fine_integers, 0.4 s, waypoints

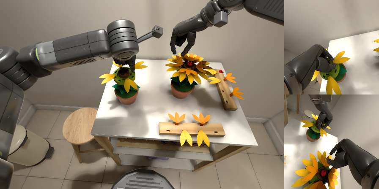R 552 -99 1048, 0 0 -100, 34 94 0, 7, tips 15 31 125, 15 62 126, 7 44 74, -10 40 66, -22 40 59. L 511 85 995, 9 -14 -99, -89 -46 -2, 1, tips 15 -36 124, 16 -59 126, 6 -44 72, -10 -40 64, -21 -39 58. Base. Head 5 49. Camera 97 6 1358, 61 5 -79, 8 -100 0
55206,-9860,104803,5390,30935,70,677,1506,3139,12452,1539,6224,12570,658,4408,7418,-997,4027,6568,-2163,3952,5919,51132,8549,99480,26163,-15963,2326,96,1537,-3554,12446,1558,-5920,12584,629,-4380,7231,-989,-4005,6419,-2092,-3937,5814,0,0,0,819,8608

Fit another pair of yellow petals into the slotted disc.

55200,-9940,104829,5391,30937,79,671,1501,3150,12451,1475,6239,12571,653,4402,7348,-1010,4042,6485,-2158,3964,5863,51132,8549,98880,26166,-15960,2323,39,1439,-3655,12347,1553,-5745,12492,624,-4372,7211,-996,-4013,6398,-2137,-3938,5870,-11,-7,2,771,8603
